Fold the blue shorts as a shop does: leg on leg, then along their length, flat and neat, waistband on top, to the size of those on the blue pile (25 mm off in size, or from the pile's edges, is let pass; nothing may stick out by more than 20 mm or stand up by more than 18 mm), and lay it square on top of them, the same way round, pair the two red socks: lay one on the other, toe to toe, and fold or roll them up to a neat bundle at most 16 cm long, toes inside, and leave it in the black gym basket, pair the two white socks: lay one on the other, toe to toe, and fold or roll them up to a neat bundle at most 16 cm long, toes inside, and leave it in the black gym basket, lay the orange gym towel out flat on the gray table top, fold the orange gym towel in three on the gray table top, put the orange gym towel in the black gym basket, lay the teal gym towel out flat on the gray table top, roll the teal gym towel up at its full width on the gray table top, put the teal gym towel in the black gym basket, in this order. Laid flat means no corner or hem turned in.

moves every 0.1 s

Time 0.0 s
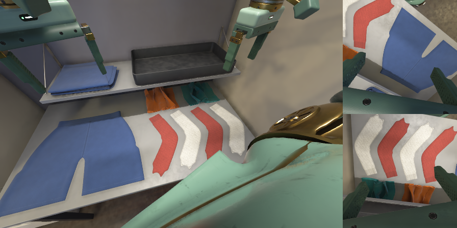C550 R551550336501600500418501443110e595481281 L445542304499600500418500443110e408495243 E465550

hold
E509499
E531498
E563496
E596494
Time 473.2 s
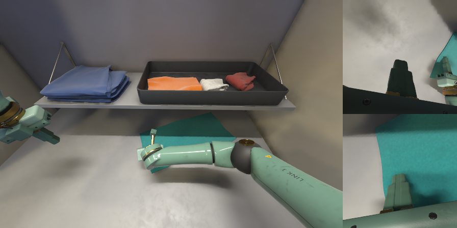C543 R468646330473577558595511529000e553585290 L400592308518597513585478547000e360542235 E500543

R481502481495497501500
R481502480496496501500
R482502480496496501500
R483502480495497501500
R483502480495497500500
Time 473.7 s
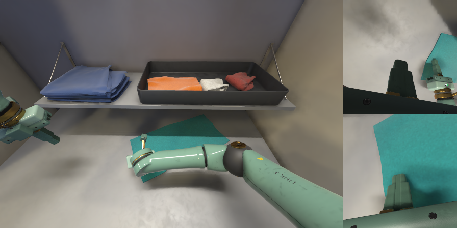C543 R459646320469581550593515534000e547586289 L400592308518597513585478547000e360542235 E500543

R483502479495496501500
R485502479494496501500
R485502479494496501500
R486502480494497501500
R486502479494497501500
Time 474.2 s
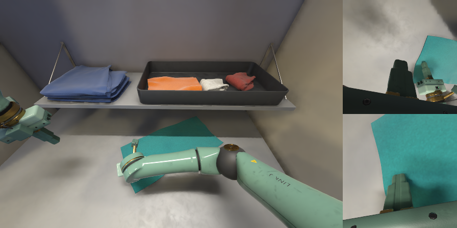C543 R451646310465584541590519538000e541586287 L400592308518597513585478547000e360542235 E500543

R487502480495496502500
R488501480495496502500
R489501480495497501500
R489502481495497501500
R490502482495497501500
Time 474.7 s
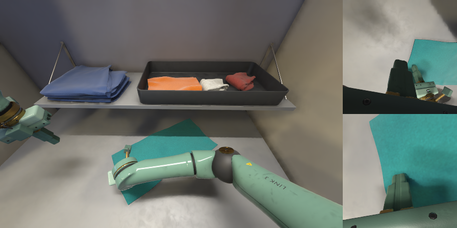C543 R444646300461586531587525542000e538587285 L400592308518597513585478547000e360542235 E500543

R491501483496497501500
R492501483496497500500
R492502484496497500500
R493502485496498501500
R494501485496498501500
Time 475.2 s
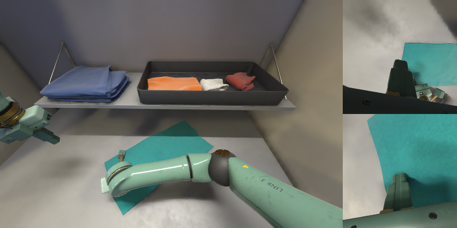C543 R440646292458588524585529544000e535588283 L400592308518597513585478547000e360542235 E500543

R494501486497498501500
R494501488497498501500
R495501491
R498501495
hold
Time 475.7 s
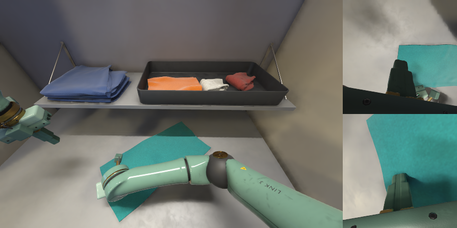C543 R438646288457588520584531544000e533589282 L400592308518597513585478547000e360542235 E500543

hold
hold
R500493499 L503501500500499500500
R500485499 L505502501499497500510
R500481500 L507503502499497500506
R501483500499502499510 L507503502499497500505
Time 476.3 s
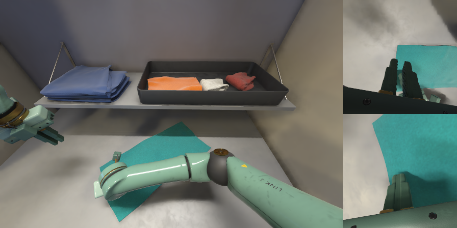C543 R438640287457588520584531544000e533587284 L401593309518598513584478550006e360543237 E500543

R503485501498506499507 L507503501499496500500
R504486501497509499508 L508504501499496500504
R508487502496510498500 L509504502498496500500
R511487502496511498504 L510504502498496500504
R515488504496512498500 L510504502499495500500
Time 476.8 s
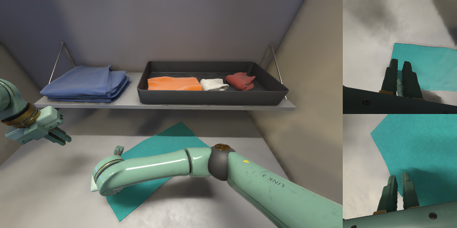C543 R442633288463590521591531528010e534584286 L406595310517598511580480557009e361543241 E500543

R517488504496513498503 L510504502499495500500
R520488505495514497500 L511504502498495500500
R523489506495514497504 L511505502498495500505
R525490507495514497500 L512506502498495500500
R526491506495515497504 L512506501498495500500
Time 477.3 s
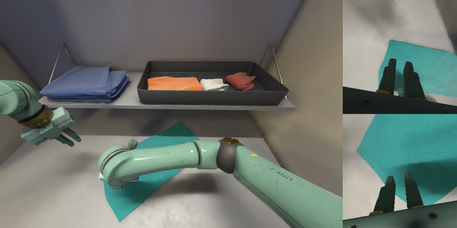C543 R453627291472594522596528501017e540581290 L412598312515598510574482565014e363545246 E500543

R526492507495516497500 L512506501498495500500
R525493507495516497504 L513506501499494500505
R523494506494516497500 L513506501499494500500
R520495505494516497503e509494505 L513506501498494500503
R516495504495517499500e508496503 L514506501498495500500
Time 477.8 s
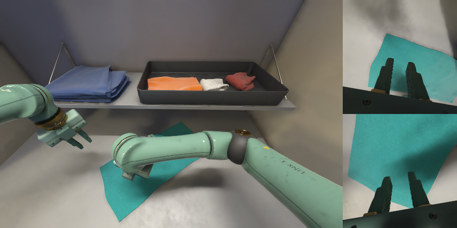C543 R466623295483597519592522469028e546577293 L419602312514599508566484574022e365546252 E500543

R514496504496518500503 L514506501498494500503
R513496504496518501500 L514506501498494500500
R513497504496518501503 L514506501498494500504e504499511
R513497504496517501500 L514506501498494500500
R513496504496517501503 L514506500498494500503
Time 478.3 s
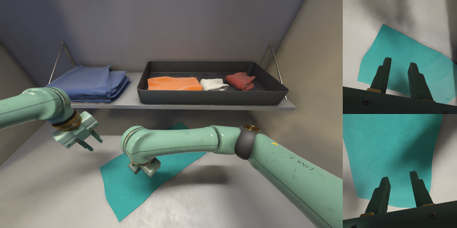C543 R474621297487598516576520438034e552575295 L427606313513599506557488581029e368547259 E500543

R512496503496518502500 L514506500498494500500
R511497504496518502500 L514505500499495500503
R511497504496517501500 L514505500499495500500
R511497503496517501505 L514505500498495500504
R509498502496517501500e508498501 L513505500498496501500
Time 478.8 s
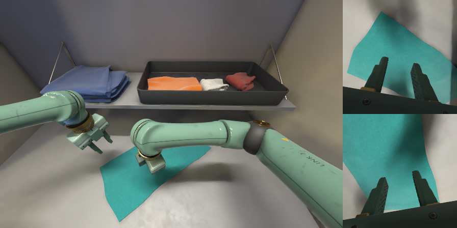C543 R480619299489599513550516415042e557572297 L434609313513599504548490587039e371548266 E500543

R509498503496516501503e507499500 L513505500498496501503
R508498503496516501500 L513505499498495500500
R507498502497516501500 L513505499498495500503
R507498502497515501500 L512504499499496501500
R507498502497514501504 L512504499499496501500
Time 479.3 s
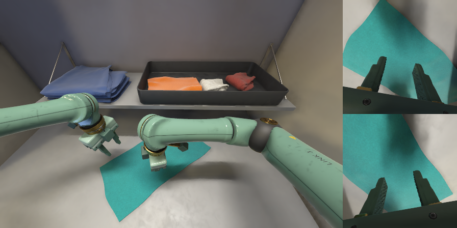C543 R484618301490599509521511403045e561570298 L441612313511599501541494591045e376549272 E500543

R506499502497514501500 L512504499498496500500
R504499501497513501500 L511503499498496500505
R503499501497513501500 L510503499499496500500
R503499501497512501504 L510503499499497501500
R503499501498512501500 L510503499499497501500
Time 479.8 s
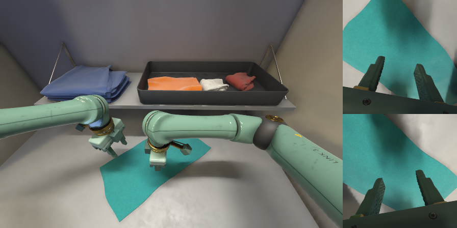C543 R487618302490599506495505400053e564568298 L447614313510599499534497594050e380550277 E500543

R503499501498511501500 L509503499499497500504
R502499500498510501500e502502499 L509502499499497500500
R501499500498509501503 L508502499499497500500
R501500500498508501500 L507502499499498500500
R500500501498507501500 L506502499499498500500
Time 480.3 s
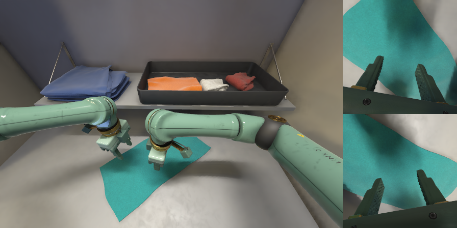C543 R487618303489599504476501403056e565568298 L452616313510599498529499596054e383551280 E500543

R500500500499504500500
L501500499
R500499499500500500500
hold
hold
